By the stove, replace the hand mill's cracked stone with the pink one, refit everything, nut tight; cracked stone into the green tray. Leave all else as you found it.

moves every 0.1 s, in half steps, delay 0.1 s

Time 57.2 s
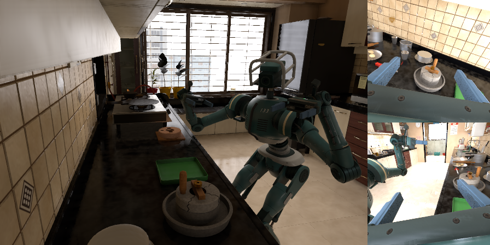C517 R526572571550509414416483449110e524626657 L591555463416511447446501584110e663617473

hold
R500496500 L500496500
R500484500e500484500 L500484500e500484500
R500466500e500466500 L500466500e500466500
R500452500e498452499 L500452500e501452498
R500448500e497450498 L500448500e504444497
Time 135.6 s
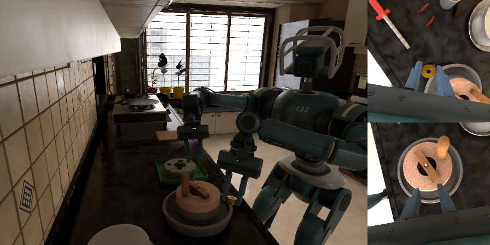C517 R510599454504590456400500491034e521558548 L531600395483596479409493541027e613566386

R528496598501568498500 L452516602520432497500
R528500601503570499500 L453516600520432497500
R528500601503570499500 L450516601519432495500
R528498601503568499500 L451514599519434495500
R526496597501566498500 L452514597518436496500
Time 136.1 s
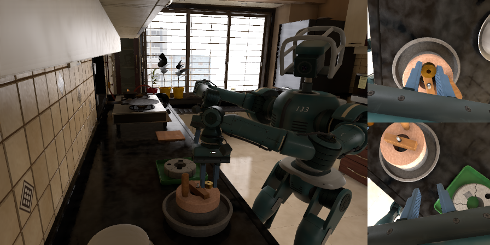C517 R517598480478590462414500551034e524551574 L518604421497599490402495481027e592567403

R521496581501554498500 L463510578514448499500
R514496556503538499500 L474508554510464499500
R507496529503520499500 L485504526506482501500
L495502509502494501500
hold
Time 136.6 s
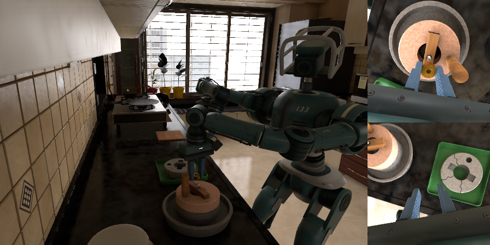C517 R521597495467590473437500578034e528550585 L511607436500600500414500449027e582568418

L500500500500500500500
R500500500501500498500
hold
L501500498
L503502495
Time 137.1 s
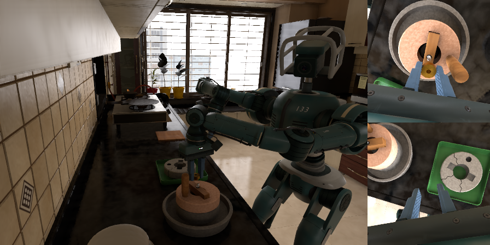C517 R521597495467591473437500578034e528550585 L510607436500600500414500449027e582568418

L505504491
L507506492
L506506494
L506508494
L506508494
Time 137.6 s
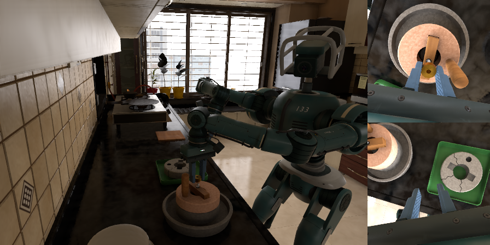C517 R521597495467591473437500578034e528550584 L512608434500600500414500449027e583569416

L502510497
L500510500
L499510502
L500508500
L500512500
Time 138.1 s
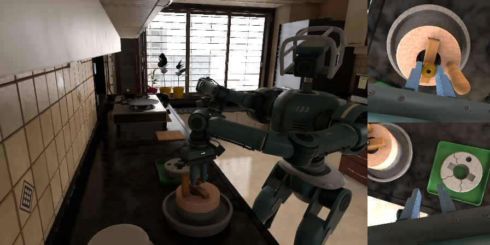C517 R521597495467591473437500578034e528550584 L512611434500600500414500449027e583571415

L500512500
L500512500
L500500500
hold
hold
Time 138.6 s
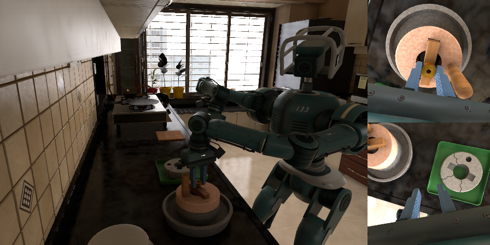C517 R521597495467591473437500578034e528550584 L512612434500600500414500449027e584571415

hold
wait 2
L499500502500546500500
L499500502501592498500
L500502500501616498500
L500502500501616498500
